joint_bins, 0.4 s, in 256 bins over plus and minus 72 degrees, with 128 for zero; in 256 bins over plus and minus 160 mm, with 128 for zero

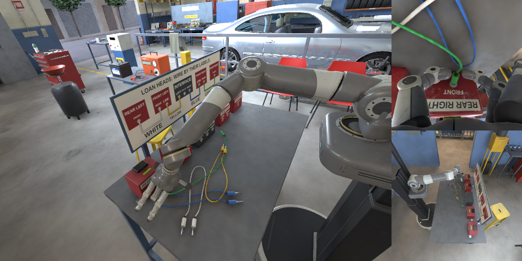R joints 2 80 62 82 -117 67 -24, 686 373 39, 37 6 -93, -2 100 5, 22, tips 0 -24 158, 30 124 157, 0 21 160, -30 121 160. Torso joints 866. Base. Camera 286 685 679, 44 -69 -58, -87 -49 -8

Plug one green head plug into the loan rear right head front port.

128 128 128 128 128 128 128 15 128 133 128 128 129 127 128 122 128 128 128 128 128 128 128 128
